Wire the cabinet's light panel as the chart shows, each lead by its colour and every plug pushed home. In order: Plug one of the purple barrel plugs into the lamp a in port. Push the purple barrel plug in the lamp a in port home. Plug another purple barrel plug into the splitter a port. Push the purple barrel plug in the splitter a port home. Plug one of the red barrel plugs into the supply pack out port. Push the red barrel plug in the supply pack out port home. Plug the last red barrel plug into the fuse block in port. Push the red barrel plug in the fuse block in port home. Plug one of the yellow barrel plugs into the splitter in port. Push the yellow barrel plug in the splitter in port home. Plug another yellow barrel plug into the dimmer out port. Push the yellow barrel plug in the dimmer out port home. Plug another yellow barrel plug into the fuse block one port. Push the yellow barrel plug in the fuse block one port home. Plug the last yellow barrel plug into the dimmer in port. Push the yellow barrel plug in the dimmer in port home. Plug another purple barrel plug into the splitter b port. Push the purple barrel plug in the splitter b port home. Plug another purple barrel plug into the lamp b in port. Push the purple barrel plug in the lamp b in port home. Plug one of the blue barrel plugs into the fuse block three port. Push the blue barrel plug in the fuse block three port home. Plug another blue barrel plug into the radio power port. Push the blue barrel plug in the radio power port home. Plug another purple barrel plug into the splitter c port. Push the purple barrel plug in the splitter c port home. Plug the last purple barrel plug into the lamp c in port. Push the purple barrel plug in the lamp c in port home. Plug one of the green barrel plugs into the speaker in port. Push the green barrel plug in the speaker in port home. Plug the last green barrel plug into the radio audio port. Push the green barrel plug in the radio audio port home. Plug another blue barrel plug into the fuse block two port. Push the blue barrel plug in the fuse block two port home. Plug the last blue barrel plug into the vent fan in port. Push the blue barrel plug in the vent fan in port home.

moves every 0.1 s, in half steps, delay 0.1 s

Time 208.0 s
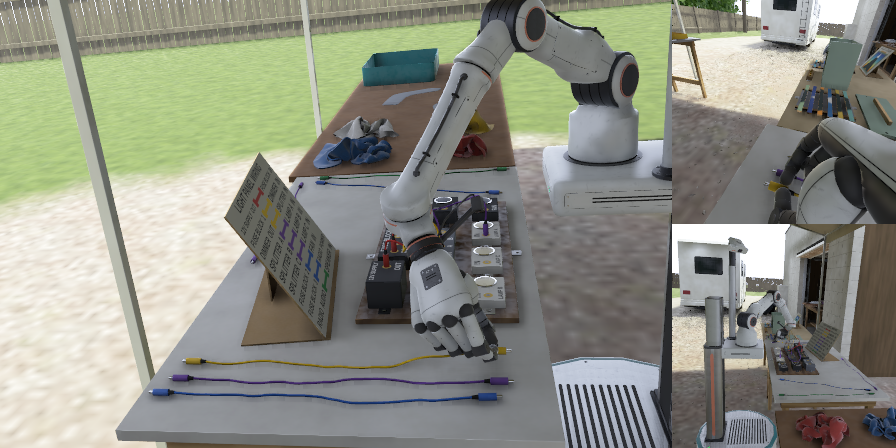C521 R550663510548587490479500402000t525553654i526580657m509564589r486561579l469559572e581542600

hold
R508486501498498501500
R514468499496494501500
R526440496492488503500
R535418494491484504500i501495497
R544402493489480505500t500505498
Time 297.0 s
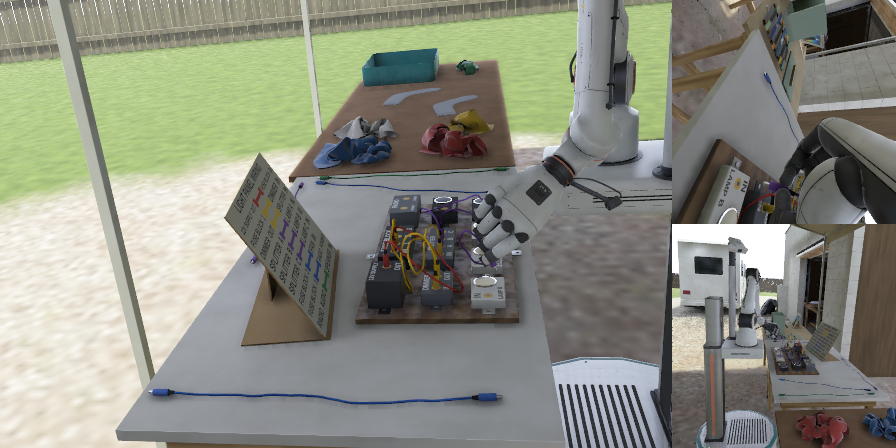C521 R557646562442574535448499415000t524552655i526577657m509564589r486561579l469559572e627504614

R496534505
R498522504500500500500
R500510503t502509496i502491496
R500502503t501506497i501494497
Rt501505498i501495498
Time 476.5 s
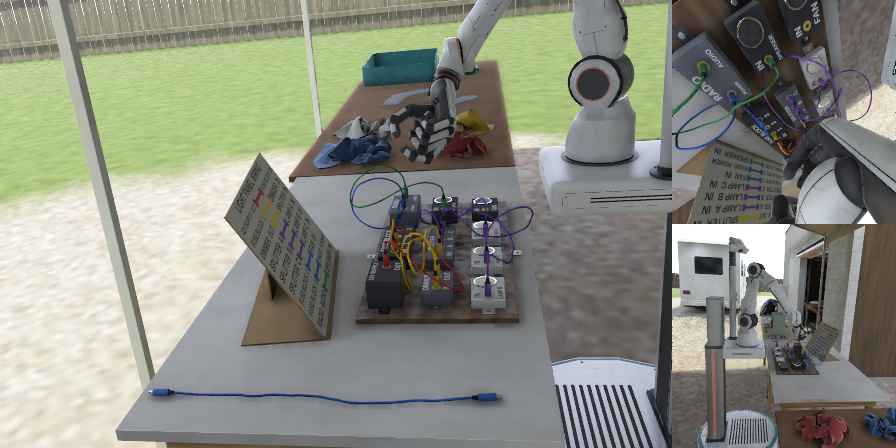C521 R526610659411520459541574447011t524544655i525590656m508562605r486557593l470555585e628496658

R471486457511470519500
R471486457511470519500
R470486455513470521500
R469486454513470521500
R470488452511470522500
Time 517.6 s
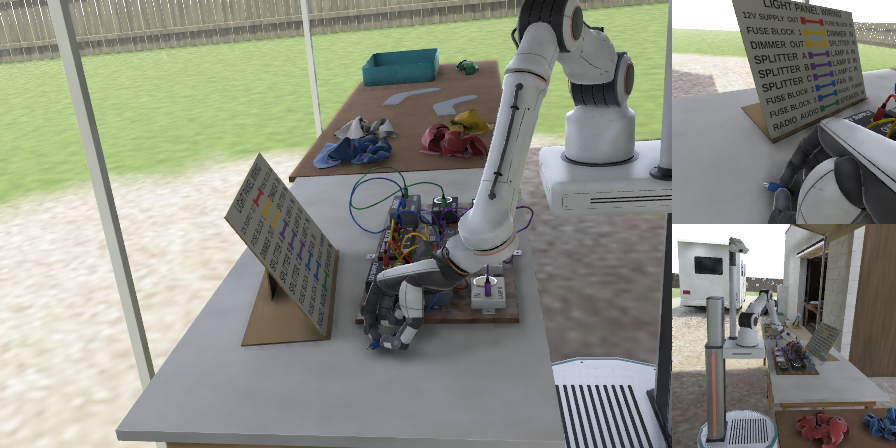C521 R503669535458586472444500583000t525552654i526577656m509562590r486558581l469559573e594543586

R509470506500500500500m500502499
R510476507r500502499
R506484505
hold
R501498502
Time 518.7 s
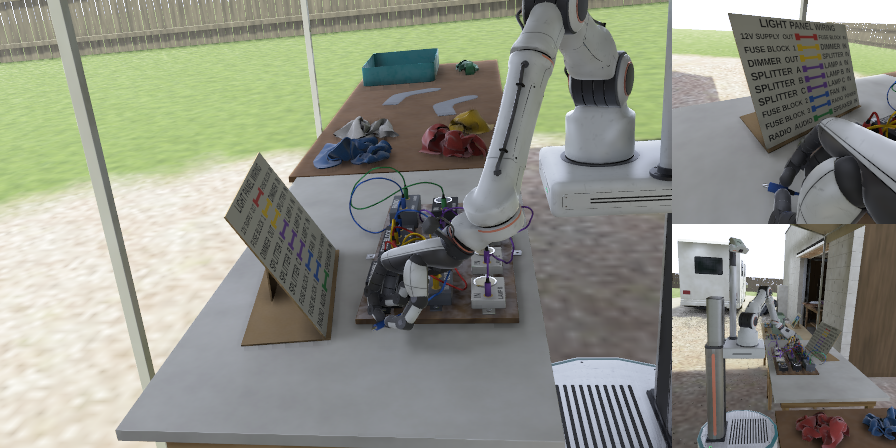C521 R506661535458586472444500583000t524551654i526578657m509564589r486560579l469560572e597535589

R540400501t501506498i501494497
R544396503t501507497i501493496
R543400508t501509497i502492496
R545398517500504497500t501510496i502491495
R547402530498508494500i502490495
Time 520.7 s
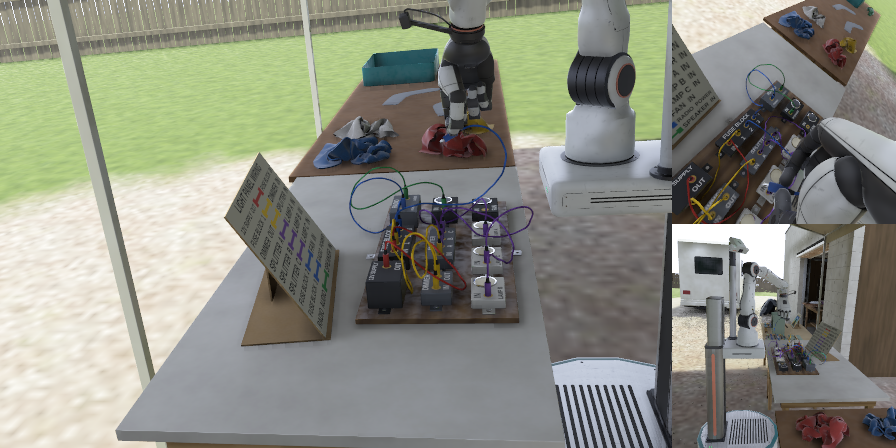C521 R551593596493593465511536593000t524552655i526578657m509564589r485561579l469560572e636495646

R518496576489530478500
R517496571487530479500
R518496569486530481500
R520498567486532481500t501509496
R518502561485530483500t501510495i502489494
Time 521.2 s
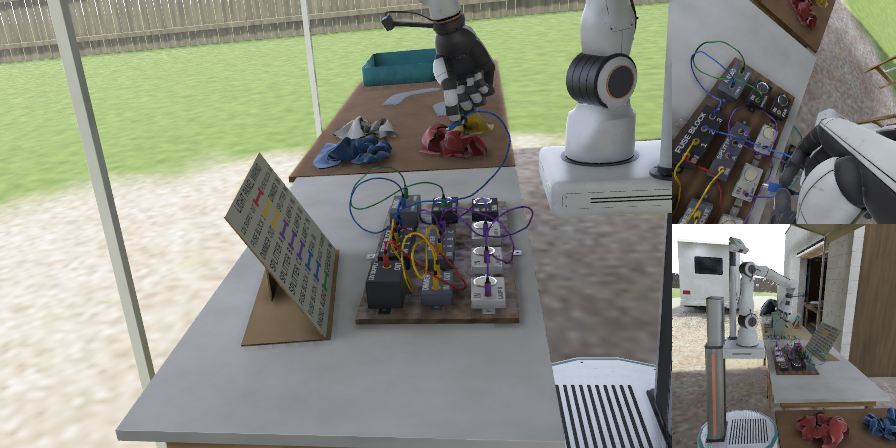C521 R557592614499588452543543579000t524552655i526578657m509564589r485561579l469560572e641495650

R516504560485530483500
R516506560485530483500t501508496i501492495
R516510555485530483500i501491495
R517514550485530483500t501510496i502490495
R515516548484530482500t501511495i502489494
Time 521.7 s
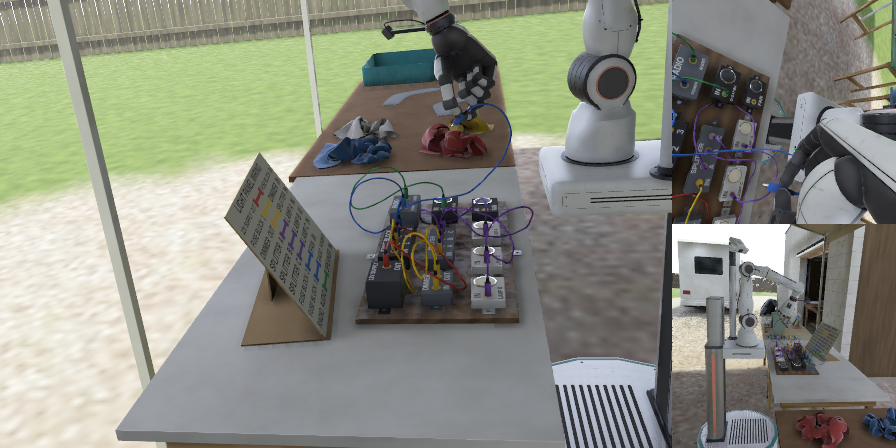C521 R561593628495580440570546555000t524552655i526577657m509564589r485561579l469560572e643495650

R517518550485530483500
R519526553488532487500
R521536556493532488500
R525544561499532486500
R525554561503532483500
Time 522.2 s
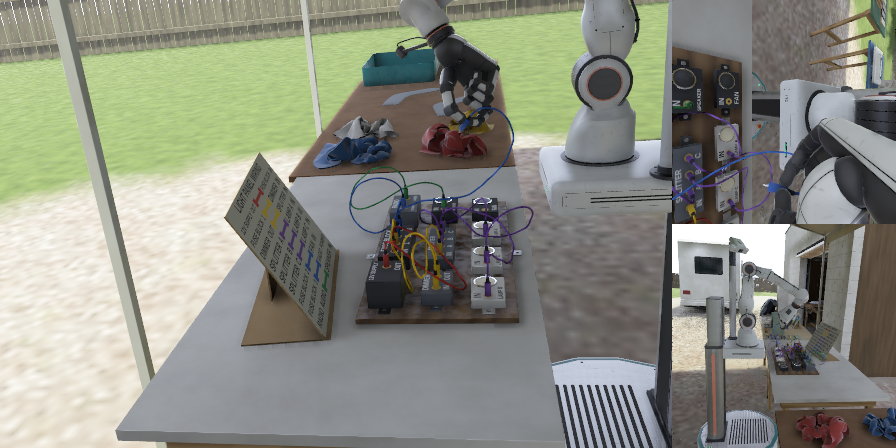C521 R565600642486573433588540526000t524552655i526577657m509564589r485561579l469560572e639495650

R525564561503534480500
R523570555503532480500
R523578552501530477500
R523578548501528477500
R523580548501528477500
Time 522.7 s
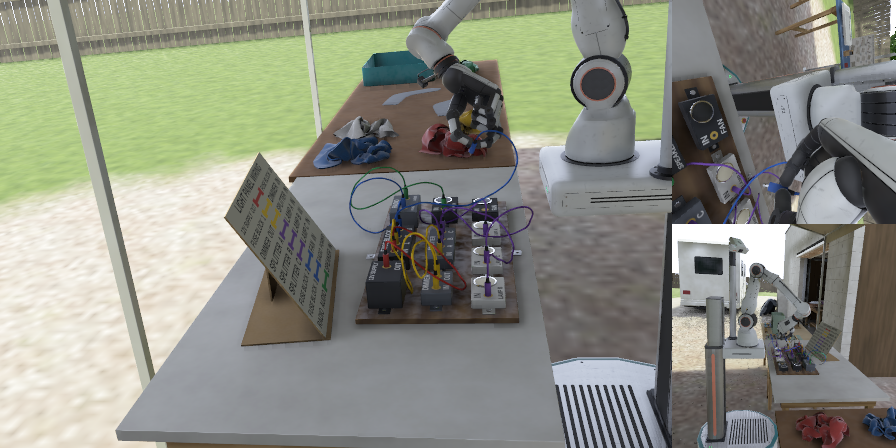C521 R571619657482576438598521497000t524552655i526577657m509564589r485561579l469560572e626496657

R523580545501526477500
R521578542500524480500
R516576533501520484500
R513572521501514487500
R507564510501508492500
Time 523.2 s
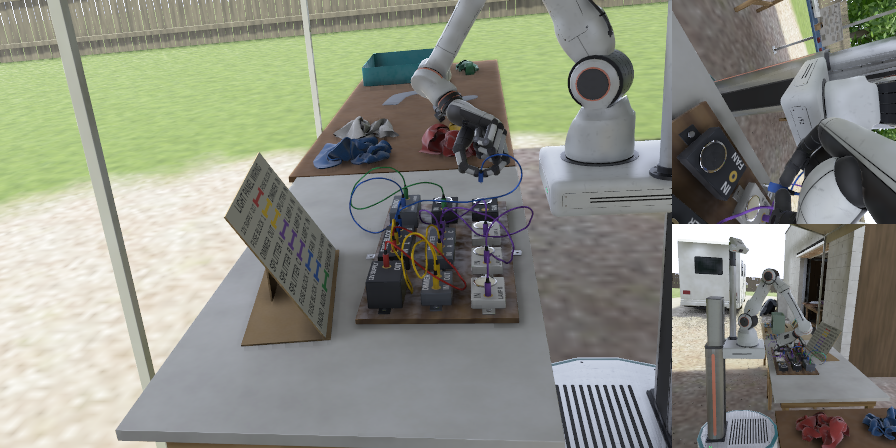C521 R576641668483578440597502475000t524552655i526577657m509564589r485561579l469560572e607504673

R504554502
R503540498
R502526496
R500512497
Rt501510495i502490494
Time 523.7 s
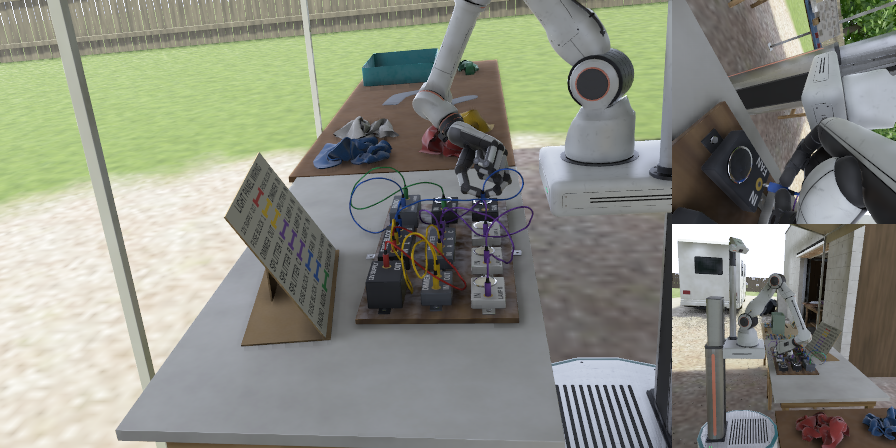C521 R577653668484579441596500473000t524552655i526577657m509564589r485561579l469560572e598511680

Rt501506497i502493496
Rt500505498i501495497
hold
hold
hold
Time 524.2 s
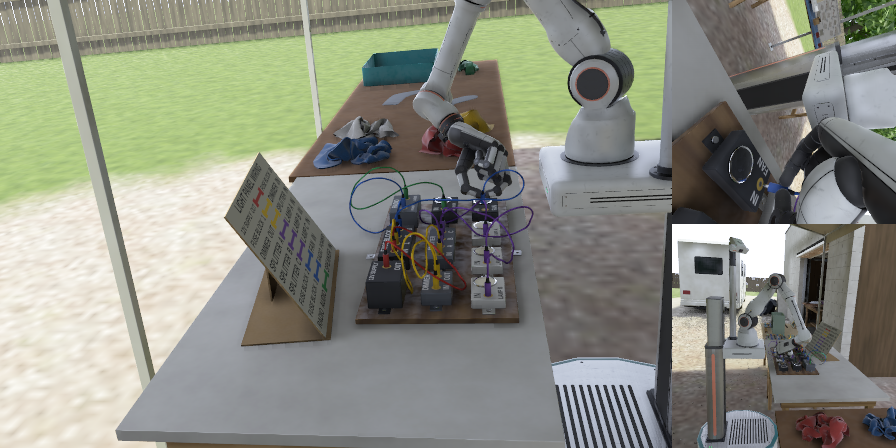C521 R577653668484579441596500473000t524552655i526578657m509564589r485561579l469560572e598511680

R502500499
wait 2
R502502496
R505506494
R506510491
R506510491
R504508492
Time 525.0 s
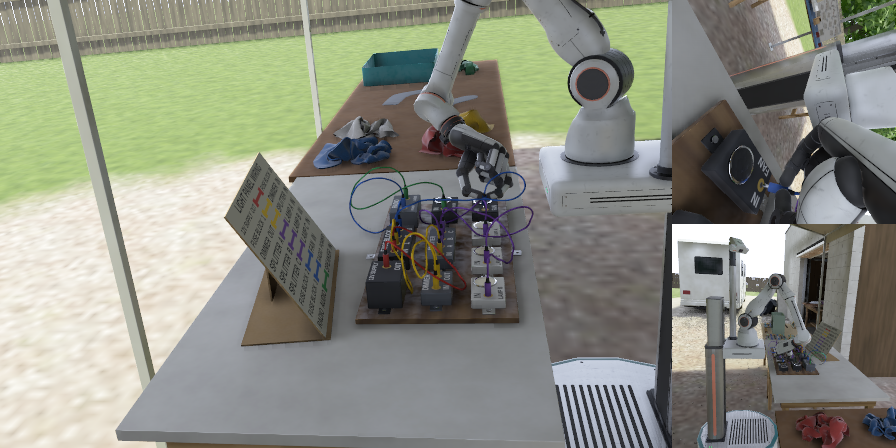C521 R578655667484579441596500473000t524552655i526578657m509564589r485561579l469560572e597512680

R504508495498500501500
R503504500488500504500
R503502510478500507500
R503500515473500507500t502506497i501494497
R502502513471500508500t502507496i501493496
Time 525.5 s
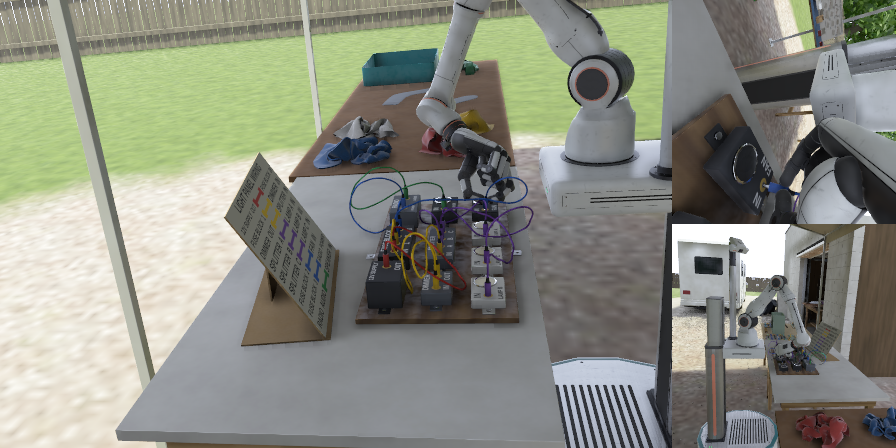C521 R578656666482573434596500473000t523552655i526578657m509564589r485561579l469560572e595515684

R502504513470500507500t502508496i502492496
R502504513473500507500t502509496i502491495
R500504507484500505500t502510496i502490495
R501506502t502511495i502489494
hold
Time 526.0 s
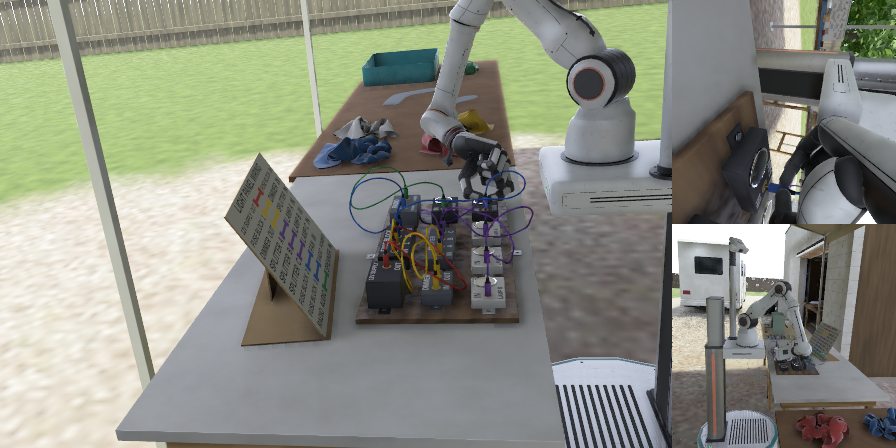C521 R578656669478554419596500473000t524552655i526578657m509564589r485561579l469560572e593524695

hold
hold
R498502501
R498504501
R498506501
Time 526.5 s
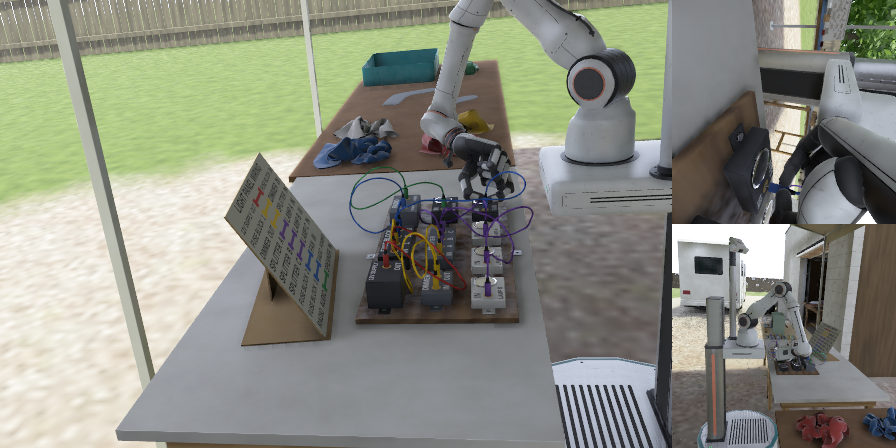C521 R578656669478554419596500473000t523552655i527578657m509564589r485561579l469560572e592524696

R498508501
hold
hold
R500504500
hold
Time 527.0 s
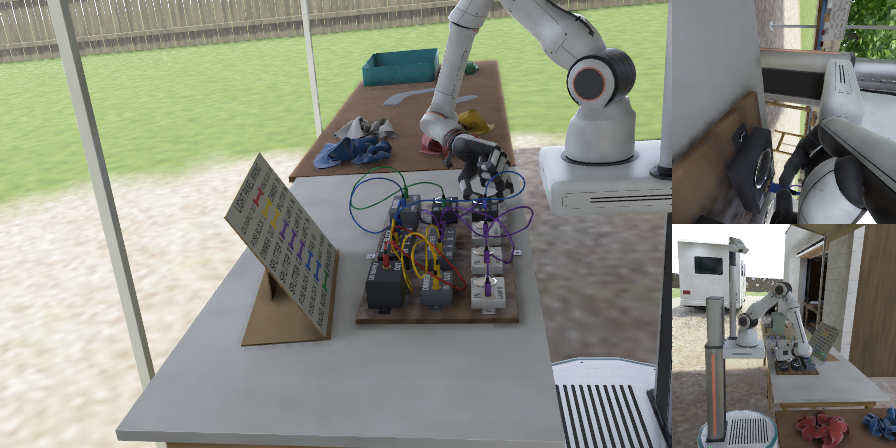C521 R578657669478554419596500473000t523552654i527578657m509564589r485561579l469560572e592525696

Rt504512495i502487493l500500501
R500502500t505516492i503483489
R500500500t504513494i502486492
Rt501504498i501495497l501500500
Rt500499500i501500500
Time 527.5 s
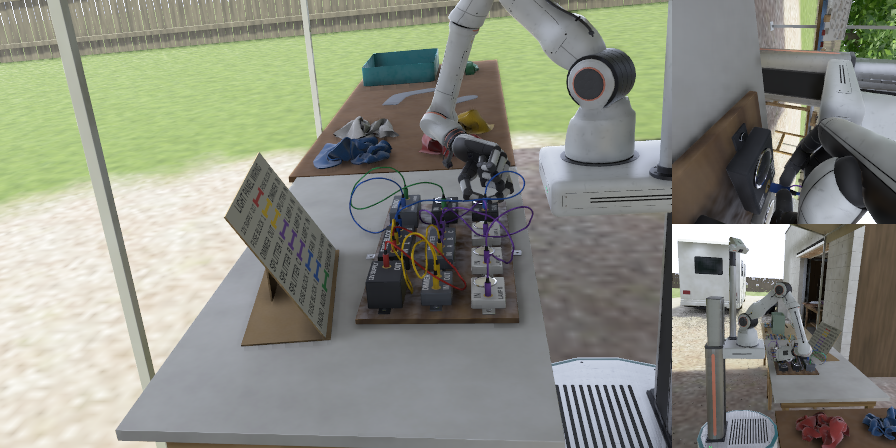C521 R578657669478555419596500473000t523552654i526578657m509564589r485561580l468560572e592525696

Ri501502500
Rt500498500i500502500
Rt500497500i500503500
Rt500495500i499507500m500499503r500499502l500499501
Rt501496500m500499508r500500505l500499502
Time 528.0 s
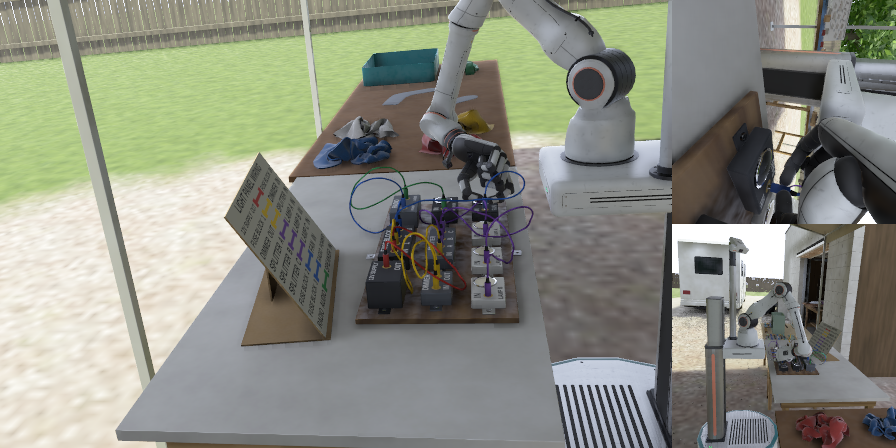C521 R578657669478555419596500473001t522550654i527580657m509564589r485561580l468560572e592525696

Rt502499500m500499508r500497508l501498504
Ri499501499m500500509r500499504l502497508
Rm499499508r501496506l501499505
R500498493m499499507r501497505l500500502
R496496488t500503500i500497500m500499505r500499507l501499505
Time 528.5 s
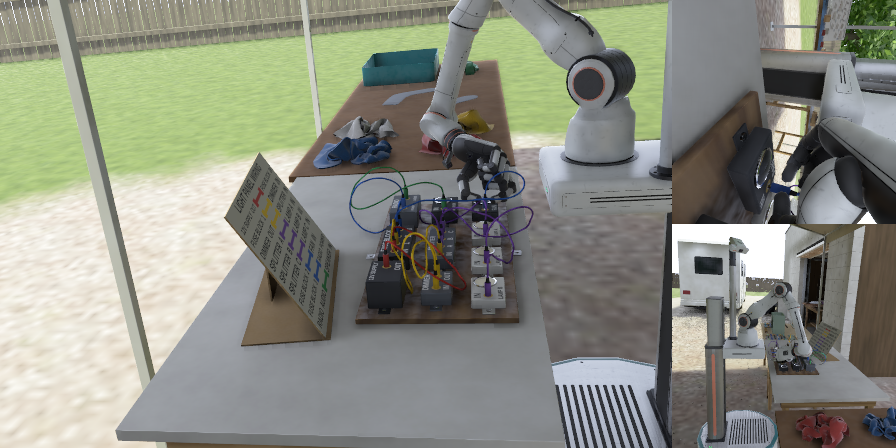C521 R578657669478555419596500473006t524547654i525586657m509563599r485559586l469556579e592525696

R497496490t500505500i500495500
hold
Rt500503500i501495500
Rt500498500i500499500
Rt501505498i501494497m500501498r500500498l500500499
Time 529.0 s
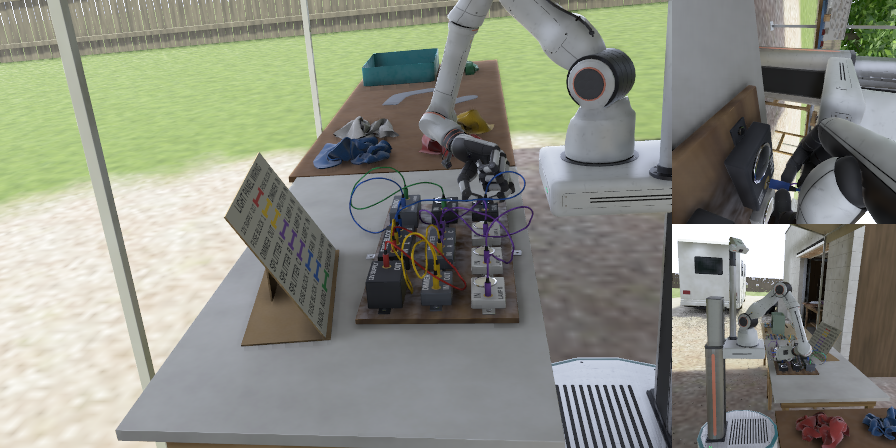C521 R577656667478555419596500473000t524551655i525583657m509561605r486557594l470555584e592524695

Rt501512494i502487493m500500495r500500496l501500496
Rt502518491i503483490r500500496
Ri503484491m500500495r500500496l501501496
Rt502516492m500500495r500500496l501501496
Rr500500496
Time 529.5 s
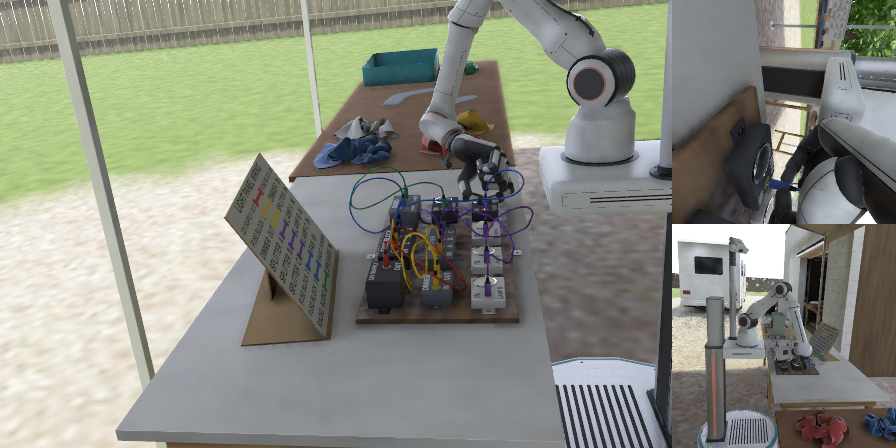C521 R577656667478555419596500473000t525553653i526580656m509562600r486557590l470556580e592524695

Rm500500496r500501496l500501497
Ri503484492m500500496r500501496l500501497
hold
R499500498m500500496r500501496l500501497
R497502500
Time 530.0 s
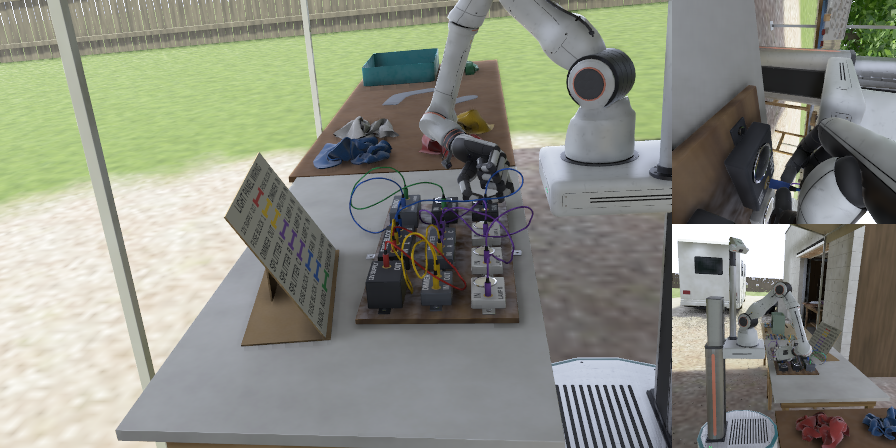C521 R577656667478554419596500473000t525553653i526580656m510562593r486558584l470557575e592524695

R496504501m500501497r500501497l500501498
R497508500m500502498r499502498l500501499
R497510500
R497512500
R497514500t503516493r500502499
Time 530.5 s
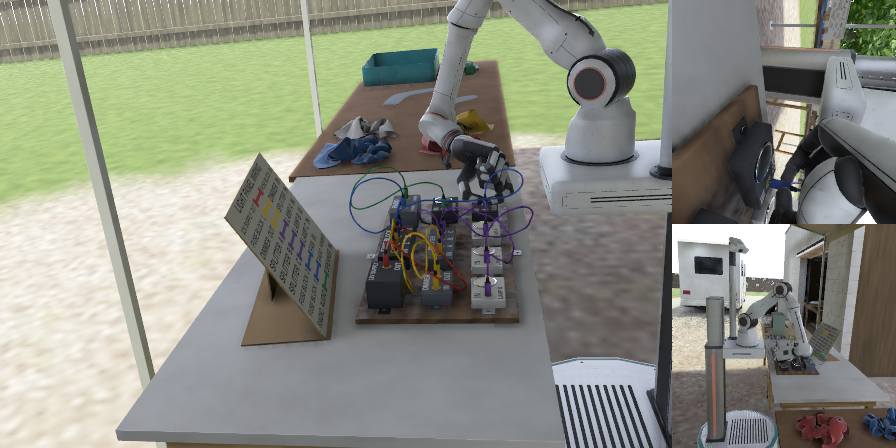C521 R577657667478555419596499473000t524554653i526580656m510564589r486560580l469559573e591525695

R496516498
hold
hold
hold
R499506498
R499504498
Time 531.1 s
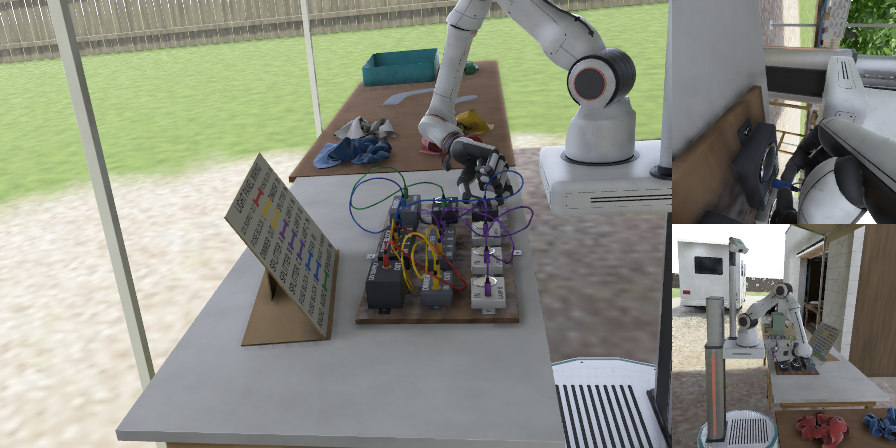C521 R577658667478555420596499473000t523554653i526581656m510564589r486561579l469559572e590526696

R499502498
R502500499t503515493
Rt502510495i502489494m500499503r500499502l501499502
Rt501500499i500499498m499499508r500499506l501499505
Rt500493501i499506500m499496512r500497512l502496508
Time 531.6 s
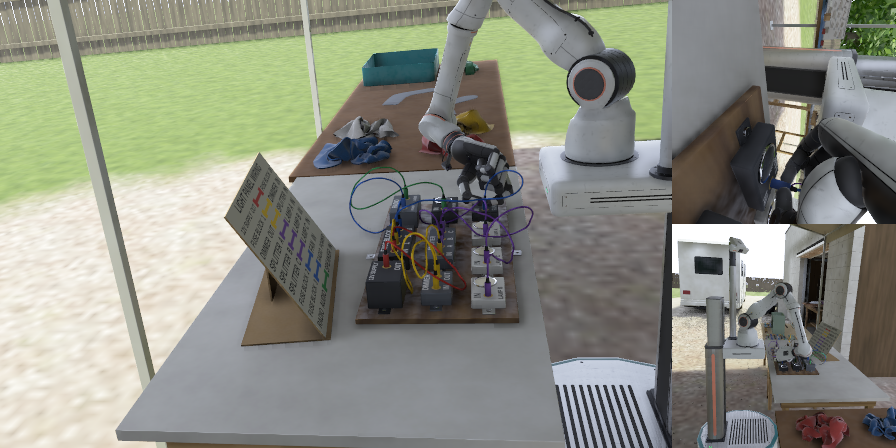C521 R577658667478555419596499473000t524554653i526580656m510564589r486561579l469559572e591525695

Rt500492502i499507501m500499508r500498507l501497509
Rt500492502i499507501m500500504
Rt501497501i500503501m500500503r500500503l500500504
Rm500500503
R501498502t500499500i500501500m500500503
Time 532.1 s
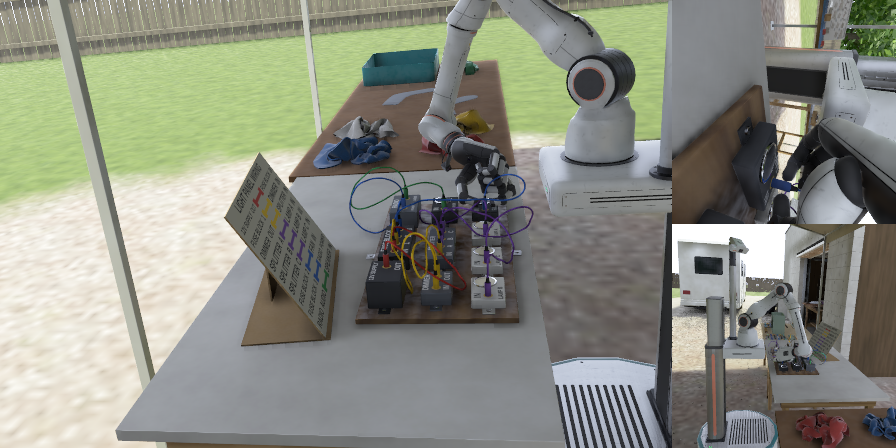C521 R577658667478555419596500473009t524545655i525589657m509561601r486558590l470555583e591526696

R502492506504500499500m500501503r500499502
R505484514509500499500
R509472523516502495500
R512462533520504493500
R513448538520508493500
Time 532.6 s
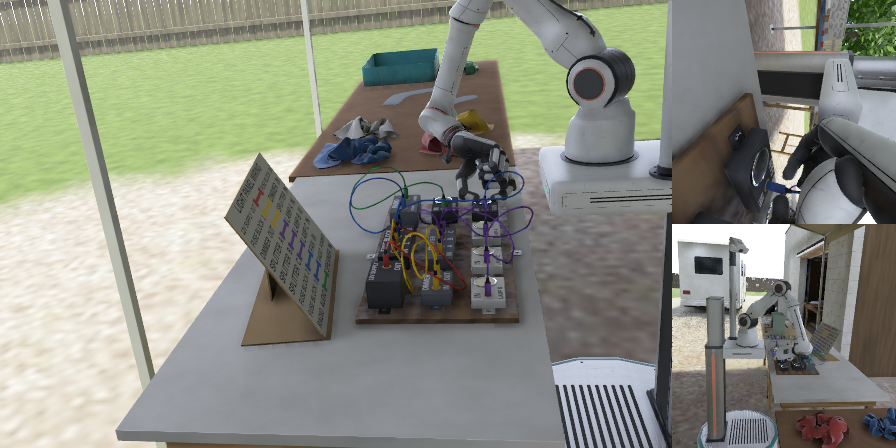C521 R577656670478559422596500473010t524544655i525590657m509561605r486557593l470555585e594521693

R512434536515514494500
R509422533508520494500
R504414532502524496500
R492412533499522498500
R478414534500520500500
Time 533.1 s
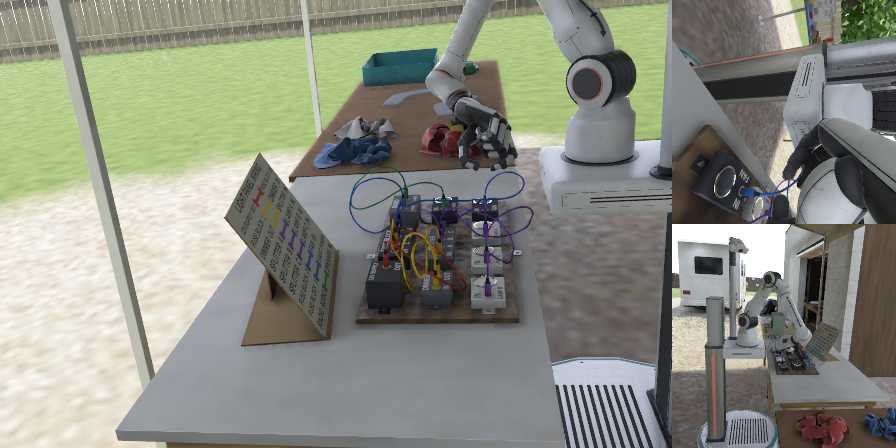C521 R580639680472570435592499460010t524544655i525590657m509561605r486557593l470555585e609508685

R458420538500518500500
R443430541500514500500
R430440543498510501500
R422444542497508500500
R419448542496510501500
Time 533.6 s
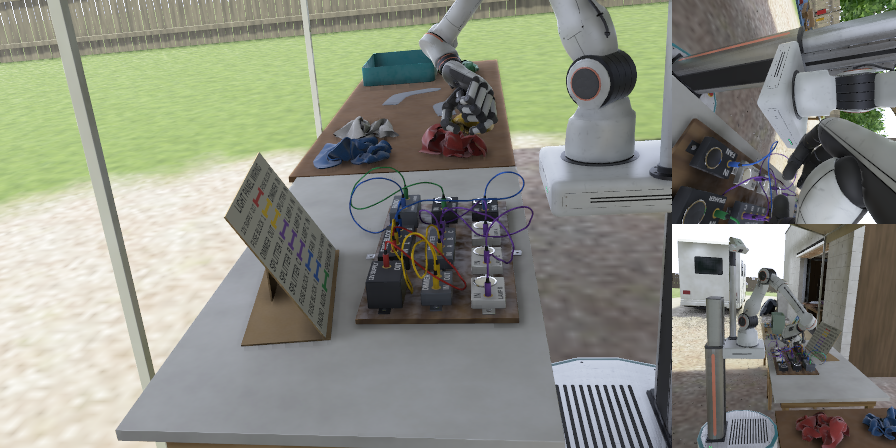C521 R567616693461572442583500444010t524544655i525590657m509561605r486557593l470555585e614505682

R419448545497512502500
R423450541498512504500
R430452536498510504500
R446464527498508504500
R466478518498506504500
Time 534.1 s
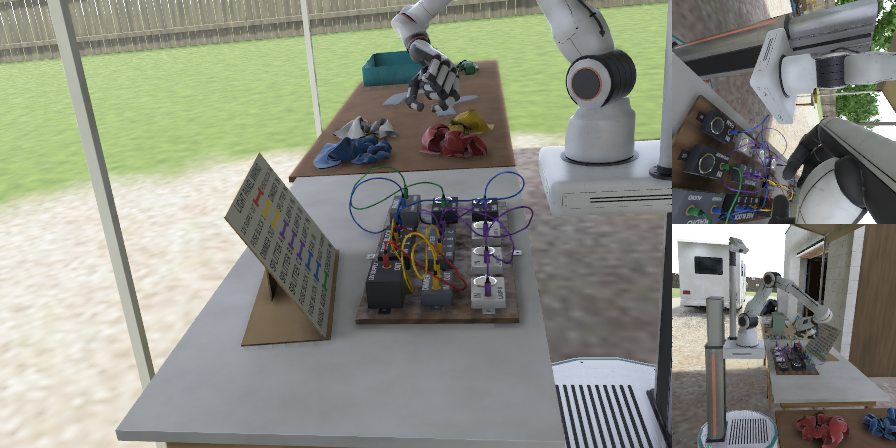C521 R546602705457571444578498437010t524544655i525590657m509561605r486557593l470555585e607510688

R483488507
R496496501500504503500
hold
hold
hold
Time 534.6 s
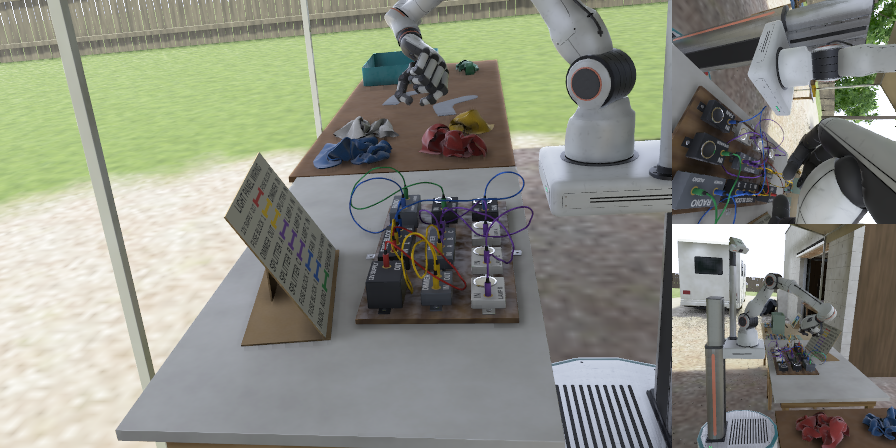C521 R541599707454570445576498435010t524544655i525590657m509561605r486557593l470555585e606512689

hold
hold
hold
hold
hold
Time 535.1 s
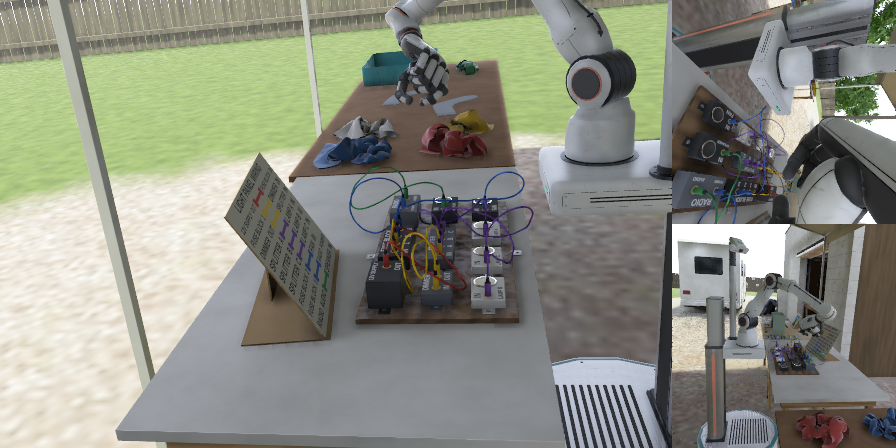C521 R541599707454570445576499435010t524544655i525590657m509561605r486557593l470555585e606512689

hold
hold
hold
hold
hold
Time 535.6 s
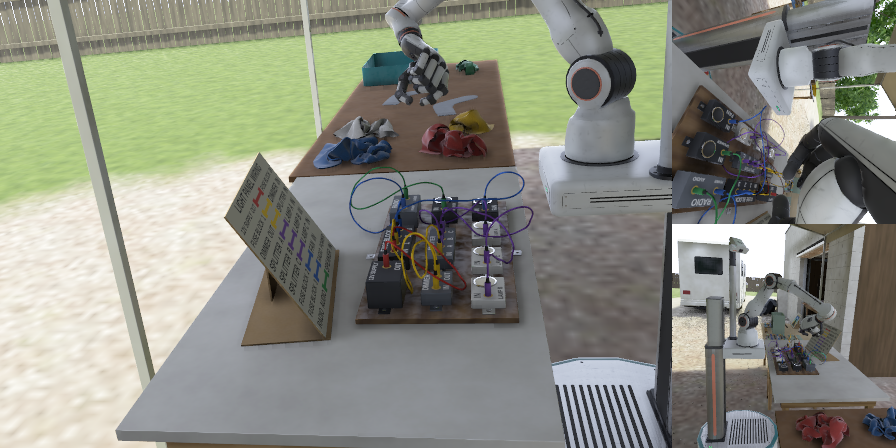C521 R541599707454570445576499435010t524544655i525590657m509561605r486557593l470555585e606512689

done
